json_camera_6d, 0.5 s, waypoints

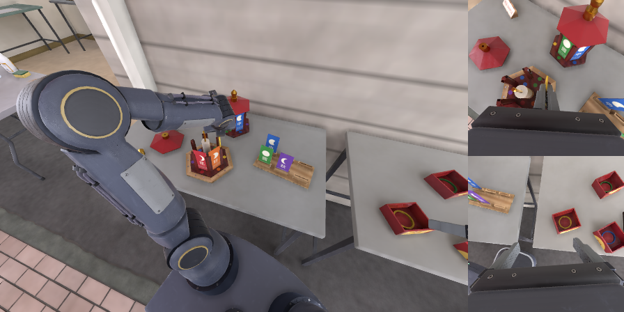R 514 163 376, 8 16 98, 99 12 -10, 110. L -64 -107 700, -11 8 99, 98 -15 12, 2. Camera 674, 0 -63 -78
{"right": {"position": [0.514, 0.163, 0.376], "rotation": [0.135, -0.980, 0.146, 0.988, 0.121, -0.099], "gripper": 0.110}, "left": {"position": [-0.064, -0.107, 0.700], "rotation": [-0.161, -0.985, 0.067, 0.981, -0.152, 0.121], "gripper": 0.002}}

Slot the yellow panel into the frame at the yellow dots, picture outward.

{"right": {"position": [0.514, 0.162, 0.376], "rotation": [0.135, -0.980, 0.147, 0.988, 0.121, -0.099], "gripper": 0.110}, "left": {"position": [-0.064, -0.066, 0.751], "rotation": [-0.162, -0.985, 0.067, 0.981, -0.153, 0.120], "gripper": 0.000}}
